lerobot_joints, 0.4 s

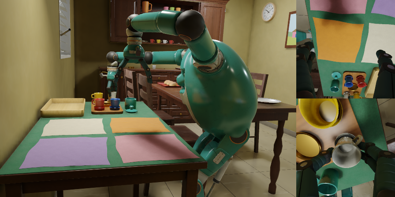R joints 96 59 -66 85 87 -90 147, 576 -212 854, 0 0 -100, -17 -99 0, 43, tips 0 -30 145, 12 29 147, -12 31 147. L joints 116 98 -73 124 -68 93 69, 393 298 1002, 0 0 -100, 96 26 0, 126, tips 0 75 145, 12 -74 147, -12 -74 147. Torso joints 405. Base. Camera 302 1339 1105, 2 -98 -17, -100 -3 4
{"right_j1.pos": 96.4, "right_j2.pos": 58.9, "right_j3.pos": -66.0, "right_j4.pos": 85.1, "right_j5.pos": 86.9, "right_j6.pos": -89.9, "right_j7.pos": 147.0, "right_grip.pos": 34, "right_thumb_x.pos": 0.0, "right_thumb_y.pos": -30.0, "right_thumb_z.pos": 145.0, "right_index_x.pos": 11.5, "right_index_y.pos": 28.7, "right_index_z.pos": 146.5, "right_middle_x.pos": -11.5, "right_middle_y.pos": 31.0, "right_middle_z.pos": 146.6, "left_j1.pos": 116.3, "left_j2.pos": 98.1, "left_j3.pos": -73.4, "left_j4.pos": 124.4, "left_j5.pos": -68.3, "left_j6.pos": 93.3, "left_j7.pos": 69.1, "left_grip.pos": 100, "left_thumb_x.pos": 0.0, "left_thumb_y.pos": 75.1, "left_thumb_z.pos": 145.4, "left_index_x.pos": 11.5, "left_index_y.pos": -74.1, "left_index_z.pos": 146.5, "left_middle_x.pos": -11.5, "left_middle_y.pos": -74.1, "left_middle_z.pos": 146.5, "t1.pos": 405.3, "forward.pos": 0.0, "left.pos": 0.0, "turn_left.pos": 0.0}

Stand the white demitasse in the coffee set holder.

{"right_j1.pos": 95.4, "right_j2.pos": 58.5, "right_j3.pos": -66.2, "right_j4.pos": 84.9, "right_j5.pos": 86.2, "right_j6.pos": -89.0, "right_j7.pos": 146.9, "right_grip.pos": 22, "right_thumb_x.pos": 0.0, "right_thumb_y.pos": -17.3, "right_thumb_z.pos": 142.0, "right_index_x.pos": 11.5, "right_index_y.pos": 20.4, "right_index_z.pos": 145.0, "right_middle_x.pos": -11.5, "right_middle_y.pos": 19.4, "right_middle_z.pos": 144.3, "left_j1.pos": 116.3, "left_j2.pos": 98.1, "left_j3.pos": -73.4, "left_j4.pos": 124.4, "left_j5.pos": -68.3, "left_j6.pos": 93.3, "left_j7.pos": 69.1, "left_grip.pos": 100, "left_thumb_x.pos": 0.0, "left_thumb_y.pos": 75.1, "left_thumb_z.pos": 145.4, "left_index_x.pos": 11.5, "left_index_y.pos": -74.1, "left_index_z.pos": 146.5, "left_middle_x.pos": -11.5, "left_middle_y.pos": -74.1, "left_middle_z.pos": 146.5, "t1.pos": 405.3, "forward.pos": 0.0, "left.pos": 0.1, "turn_left.pos": 0.0}
